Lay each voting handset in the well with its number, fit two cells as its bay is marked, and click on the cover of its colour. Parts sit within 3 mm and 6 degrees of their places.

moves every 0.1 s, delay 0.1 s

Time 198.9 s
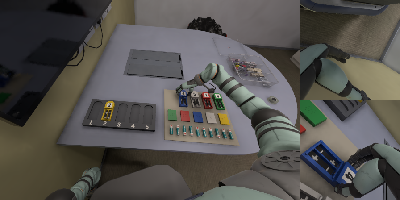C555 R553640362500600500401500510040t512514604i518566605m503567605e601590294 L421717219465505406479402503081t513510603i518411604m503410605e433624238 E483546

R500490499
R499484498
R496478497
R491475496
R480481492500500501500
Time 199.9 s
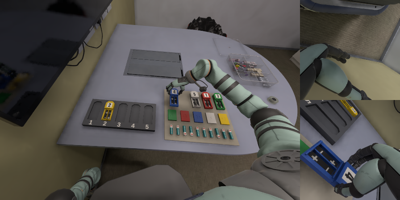C555 R534629355498600501400498510040t512514605i518566605m503567605e600589295 L421717219465505406479402503081t513510603i518411604m503410605e433624238 E483546

R460498483501499502500
R459498483
R459498484500499501500
R460498484501499502500
R460498483
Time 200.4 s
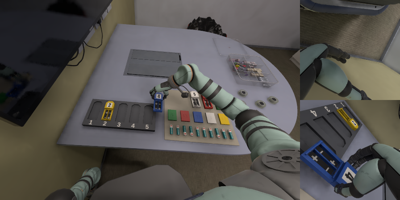C555 R512629346496600502400496508040t512514605i518566605m503567605e591596297 L421717219465505406479402503081t513510603i518411604m503410605e434624238 E483546

R460498483500500502500
R459498483501499502500
R460499484
R465503486
R472507488500500502500
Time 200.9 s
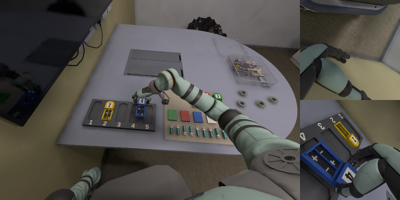C555 R490630338494600503400494507040t512514605i518566605m503567605e579601300 L421717219465505406479402503081t513510603i518411604m503410605e434624238 E483546

R483509491
R493509495
R498506498
hold
hold
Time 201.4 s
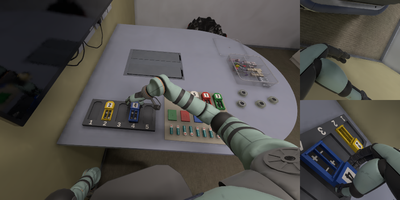C555 R484634335492600503401492507040t512514605i518566605m503567605e572605299 L421717219465505406479402503081t513510603i518411604m503410605e434624238 E483546

hold
hold
hold
R501498500
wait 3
R501500498501500499500
R501502497
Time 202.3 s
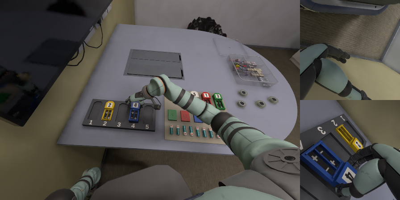C555 R484634335492600503401492507040t512514605i518566605m503567605e573605299 L421717219465505406479402503081t513510603i518411604m503410605e434624238 E483546

R502503496501500499500
R502502496
R501503498498500497500
R499504500496500494500
R498504500497500495500t504529491
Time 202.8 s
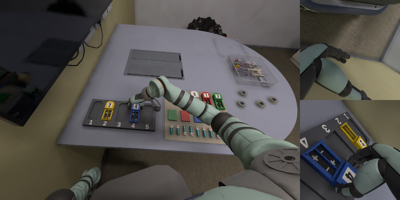C555 R484637334496600502400496507040t512514604i518566605m503567605e573605299 L421717219465505406479402503081t513510603i518411604m503410605e434624238 E483546

R499503500498500497500
R500501500499500498500
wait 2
R500499499t501516497i499489498m500494499
Rt500501500i500500501m500499500
Rt500499500i500501500m500501500
